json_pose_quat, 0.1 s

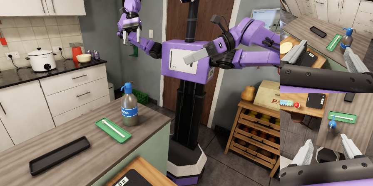R 420 -178 475, 41 29 -86, 34 -93 -15, 70. L 510 185 443, 47 -76 -45, -88 -41 -22, 94. Base. Camera 1055 405 588, -68 -58 -45, -63 77 -3
{"right": {"position": [0.420, -0.178, 0.475], "rotation": [0.115, -0.954, -0.151, -0.233], "gripper": 0.070}, "left": {"position": [0.510, 0.185, 0.443], "rotation": [0.194, 0.686, -0.505, 0.486], "gripper": 0.094}, "base": [0.000, 0.000, 0.000]}

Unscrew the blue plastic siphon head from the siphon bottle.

{"right": {"position": [0.437, -0.171, 0.445], "rotation": [0.092, -0.970, -0.118, -0.191]}, "left": {"position": [0.518, 0.133, 0.400], "rotation": [0.226, 0.680, -0.476, 0.510]}}
